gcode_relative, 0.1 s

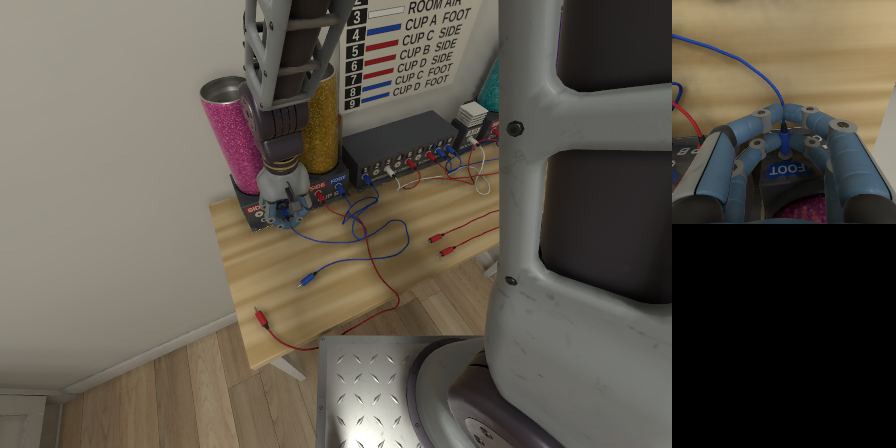R 637 297 47, -2 8 -100, -41 91 8, 0, tips 19 -7 144, 18 6 143, -18 11 145, -18 -11 146. Base. Head 0 55. Camera 304 190 493, 58 0 -82, 0 -100 0

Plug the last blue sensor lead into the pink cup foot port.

G91 G1 X2.8 Y1.0 Z-0.1
M100 (thumb) 0.0 1.1 0.0
